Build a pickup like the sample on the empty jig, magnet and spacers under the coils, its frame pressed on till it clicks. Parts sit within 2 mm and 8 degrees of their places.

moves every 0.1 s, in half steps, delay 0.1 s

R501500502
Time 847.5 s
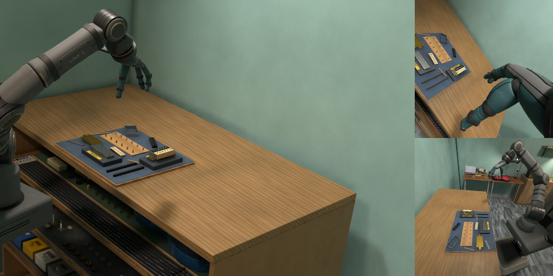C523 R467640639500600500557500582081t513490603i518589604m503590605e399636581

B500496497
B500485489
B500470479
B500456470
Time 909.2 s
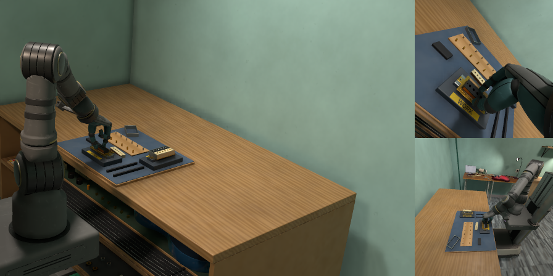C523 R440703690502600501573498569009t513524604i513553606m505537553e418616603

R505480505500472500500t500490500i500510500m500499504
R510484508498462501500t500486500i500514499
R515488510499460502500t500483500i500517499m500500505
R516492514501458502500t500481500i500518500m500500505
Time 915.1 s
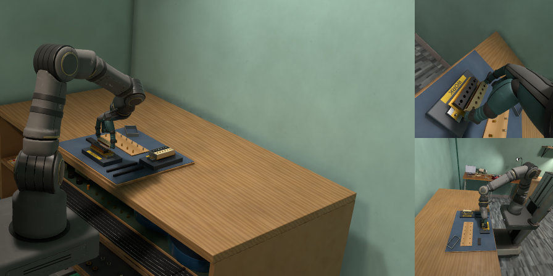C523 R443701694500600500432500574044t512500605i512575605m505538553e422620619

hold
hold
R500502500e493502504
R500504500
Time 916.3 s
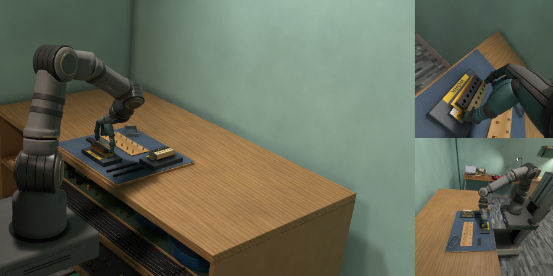C523 R443704694500600500432500573044t512500605i512575605m505538553e422621621

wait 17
Rt499511500i501489500
hold
hold
R502500499
Rt500508501i501492501
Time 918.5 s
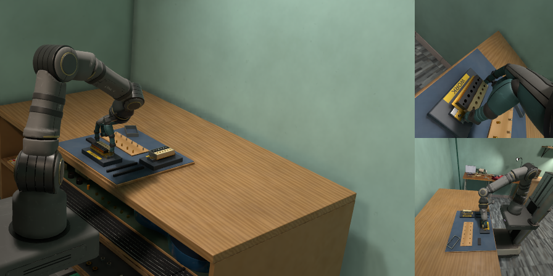C523 R443704694500600500432500573044t512500604i513575605m505538553e422621621

Rt500503500i500497500
R502498499t500499500i500501500
Rt500499500i500501500
R500496500t500498500i500502500
R500492500t500498500i500502500
R503486503500502500500t500495500i500506500m500500501
R508482523500508500500t500495500i500508500m500499504
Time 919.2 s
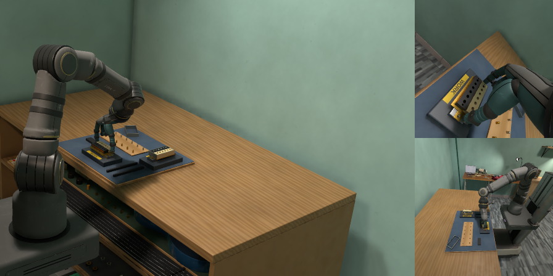C523 R442703694500600500432500573049t512497604i513579605m505538553e422621621

R515480548500514500500m500500505
R522486575500520500500t501499500i500502500m500500505
R529492594500526500500m500500505
R532498605500528500500m500499504
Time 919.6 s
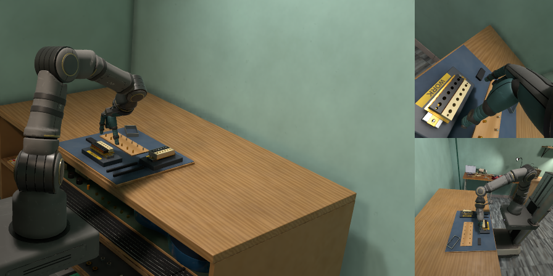C523 R445700704500600499439500579057t512493604i513586605m505537559e422623625

R533502609502530499500
R532508612502530499500e505564573
R532510612502530499500
R531514610502530499500
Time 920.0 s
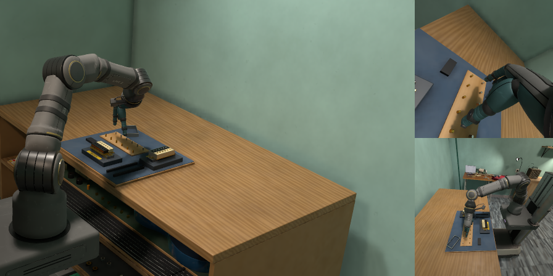C523 R451701724500600499455501589056t513493604i513586605m505536562e423633638

R532518605502530499500
R528528590502528499500
R523534570502522499500
R513524542504514499500
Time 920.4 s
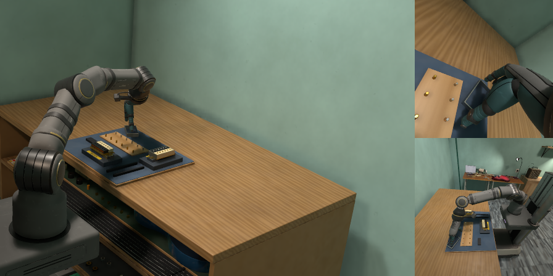C523 R457706744500600498473502596056t513493604i513586605m505536562e429653652

hold
R503500503
hold
hold
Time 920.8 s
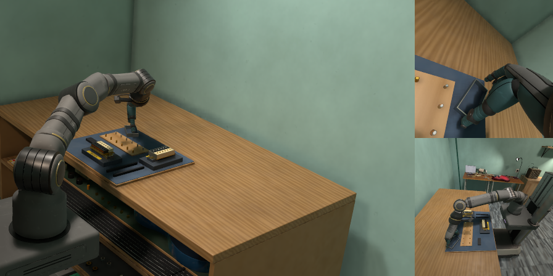C523 R457708747500600500476500597056t513493604i513586605m505536562e430655653

R503508497
R505514497
R505518497
R503516497
hold
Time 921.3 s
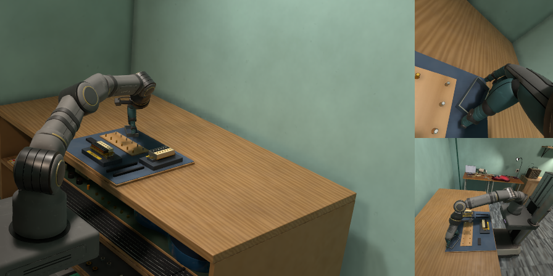C523 R458710747500600500476500597056t513493604i513586605m505536562e430656653

hold
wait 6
Rt500505500i500495500
hold
Rt500505500i500496500
